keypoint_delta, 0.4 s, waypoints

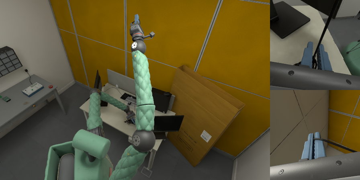R 20 331 983, -6 -52 85, 37 78 51, 2. L 42 1672 1141, 55 49 -68, -80 8 -59, 11. Camera 1793, 2 69 72, 100 -3 0

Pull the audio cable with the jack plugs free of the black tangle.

R503491486501503503498496498 L500501500500500500500500500
